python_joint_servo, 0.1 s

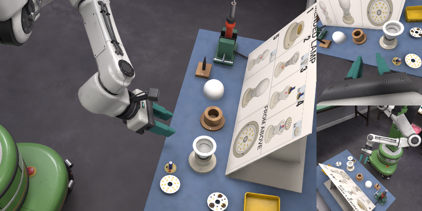R joints -100 67 133 143 3 -79 95, 622 129 67, 65 30 -69, 42 -91 0, 40. Torso joints 485. Camera 823 -537 1126, -19 55 -82, 95 32 0
arm.servo_j([-1.745, 1.174, 2.314, 2.492, 0.053, -1.377, 1.663])
arm.gripper.move(0.040)
torso.move(0.485)

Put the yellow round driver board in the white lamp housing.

arm.servo_j([-1.680, 1.304, 2.323, 2.478, -0.038, -1.186, 1.706])
